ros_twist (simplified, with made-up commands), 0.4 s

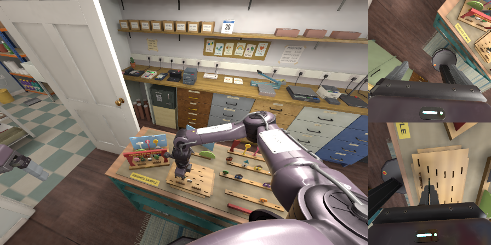R 426 -139 91, 0 -1 -100, 77 -64 1, 2. L 418 344 431, 0 0 -100, -1 -100 0, 110. Base. Head -22 42. Camera 121 -18 776, 69 -29 -67, -38 -93 1

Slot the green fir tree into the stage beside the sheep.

right_twist: {linear: {x: 0.000, y: 0.001, z: -0.029}, angular: {x: 0.03, y: 0.01, z: 0.00}}
right_gripper: {position: 0.000}
left_twist: {linear: {x: 0.000, y: 0.000, z: 0.000}, angular: {x: 0.00, y: 0.00, z: 0.00}}
left_gripper: {position: 0.110}
cmd_vel: {linear: {x: 0.000, y: 0.000}, angular: {z: 0.000}}
head: {pan: 0.00, tilt: 0.00}
